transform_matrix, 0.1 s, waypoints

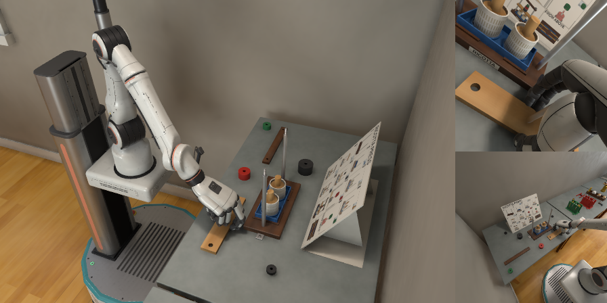R 510 -140 21, 0 0 -100, 100 -1 0, 50, tips 22 32 176, 34 104 178, 9 103 178, -14 57 86, -30 57 78. Base. Camera 914 -966 1055, -32 71 -62, 92 38 -4
matrix: 0.009 1.000 0.000 0.510 1.000 -0.009 -0.001 -0.140 -0.001 0.000 -1.000 0.021; gripper: 0.050; thumb: 0.022 0.032 0.176; index: 0.034 0.104 0.178; middle: 0.009 0.103 0.178; ring: -0.014 0.057 0.086; little: -0.030 0.057 0.078
base: 0.000 0.000 0.000

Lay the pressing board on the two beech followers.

matrix: 0.006 1.000 0.000 0.510 1.000 -0.006 -0.014 -0.140 -0.014 0.000 -1.000 0.027; gripper: 0.036; thumb: 0.023 0.056 0.171; index: 0.033 0.091 0.176; middle: 0.008 0.090 0.174; ring: -0.014 0.059 0.081; little: -0.030 0.058 0.074
base: -0.001 -0.001 0.000
